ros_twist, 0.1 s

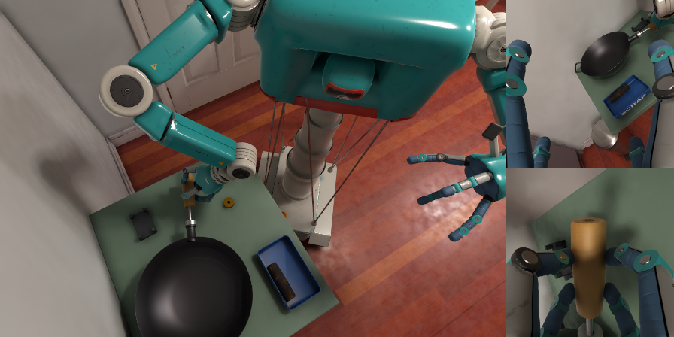R 364 -348 74, 19 -67 -72, 50 69 -51, 39, tips 0 -26 122, 26 0 123, 0 26 122, -27 0 122. L 394 160 371, 46 -82 -34, -84 -52 13, 126, tips 0 73 123, 73 0 123, 0 -73 123, -73 0 123. Camera 643 -123 881, -42 -7 -90, -20 98 1

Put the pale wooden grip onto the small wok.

right_twist: {linear: {x: 0.092, y: 0.036, z: 0.000}, angular: {x: 0.00, y: 0.00, z: 0.00}}
right_gripper: {position: 0.024}
right_thumb: {thumb_x: 0.000, thumb_y: 0.000, thumb_z: 0.000}
right_index: {index_x: 0.000, index_y: 0.000, index_z: 0.000}
right_middle: {middle_x: 0.000, middle_y: 0.000, middle_z: 0.000}
right_ring: {ring_x: 0.000, ring_y: 0.000, ring_z: 0.000}
left_twist: {linear: {x: 0.000, y: 0.000, z: 0.000}, angular: {x: 0.00, y: 0.00, z: 0.00}}
left_gripper: {position: 0.126}
left_thumb: {thumb_x: 0.000, thumb_y: 0.000, thumb_z: 0.000}
left_index: {index_x: 0.000, index_y: 0.000, index_z: 0.000}
left_middle: {middle_x: 0.000, middle_y: 0.000, middle_z: 0.000}
left_ring: {ring_x: 0.000, ring_y: 0.000, ring_z: 0.000}
